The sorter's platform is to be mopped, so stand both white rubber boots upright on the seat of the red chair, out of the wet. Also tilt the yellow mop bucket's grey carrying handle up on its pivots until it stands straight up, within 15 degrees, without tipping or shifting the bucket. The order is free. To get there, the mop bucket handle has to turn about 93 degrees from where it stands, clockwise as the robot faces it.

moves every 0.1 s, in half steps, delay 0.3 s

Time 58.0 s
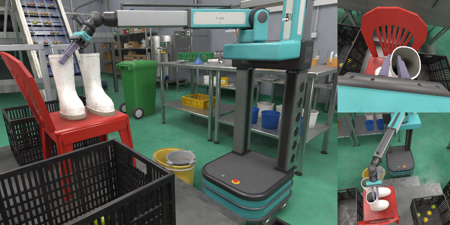C516 R373517524444570456437499578022e437468560

hold
hold
hold
hold
R500500500
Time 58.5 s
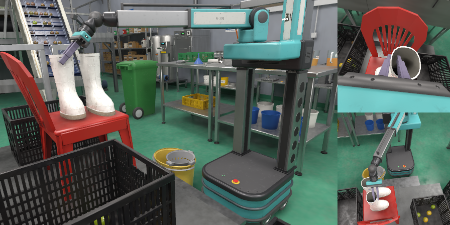C516 R373517524444570456437498578024e437468560

hold
R504488502
R508466506
R513444510
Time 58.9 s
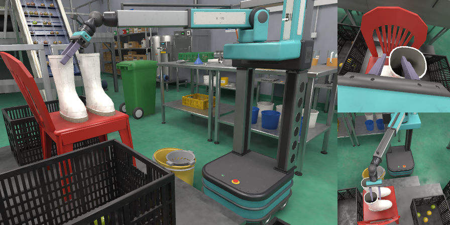C516 R373517524444570456437499578056e437468560

R516432514
R516428514
R516426514
R513442510
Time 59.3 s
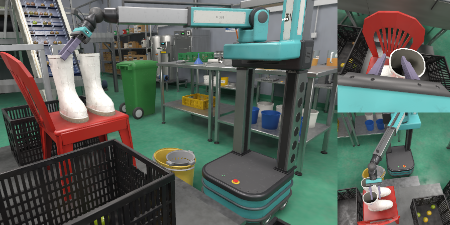C516 R375510525444570456437499578056e438462561

R506472505
R500494500
hold
hold
